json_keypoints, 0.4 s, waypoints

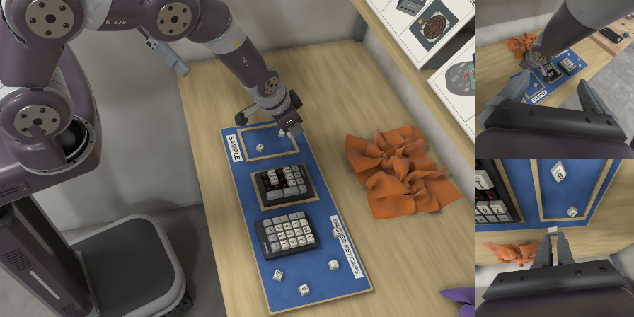R 564 -204 935, 47 -3 -88, 7 100 1, 15. L 369 -110 1161, 41 -74 -53, -87 -49 1, 94. Base. Camera 126 -725 1678, 29 54 -79, 88 -47 0
{"right": {"points": [507.1, -201.2, 1040.2, 562.7, -221.8, 934.4, 565.2, -187.1, 934.6]}, "left": {"points": [320.1, -20.9, 1225.1, 319.4, -137.5, 1161.5, 418.9, -81.8, 1160.4]}, "base": [0.0, 0.0, 0.000]}

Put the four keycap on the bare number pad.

{"right": {"points": [492.8, -198.0, 1038.6, 535.7, -237.9, 932.8, 550.4, -210.8, 933.0]}, "left": {"points": [319.5, -20.7, 1225.1, 319.1, -137.3, 1161.4, 418.5, -81.5, 1160.6]}, "base": [-0.1, 0.0, 0.000]}
